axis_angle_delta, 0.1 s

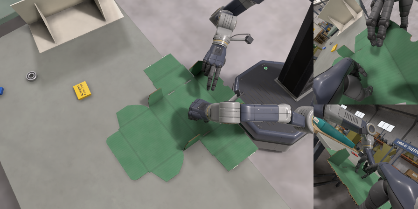R 489 -32 851, 47 34 -81, 66 47 58, 96, tips 15 -18 121, 24 105 125, 7 106 126, -10 40 66, -21 39 60. L 609 49 818, 2 0 -100, -22 97 -1, 16, tips 15 -27 124, 14 -72 126, 7 -44 74, -10 -40 66, -21 -39 60. Base. Camera 978 465 1989, -20 -42 -88, -83 56 -8

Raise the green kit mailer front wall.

right position: 2.7 -0.6 1.7; rotation: -0.31 0.50 -0.81 10.2; thumb: -0.5 0.2 0.0; index: 0.0 0.1 0.0; middle: 0.0 0.1 0.0; ring: 0.0 0.0 0.0; little: 0.0 0.0 0.0
left position: -0.3 0.1 -2.0; rotation: 0.22 0.97 -0.06 0.9; gripper: 2.1; thumb: 0.4 0.4 0.1; index: 0.1 0.0 0.1; middle: 0.0 0.0 0.0; ring: 0.0 0.0 0.0; little: 0.0 0.0 0.0
base: 0.0 0.0 0.0
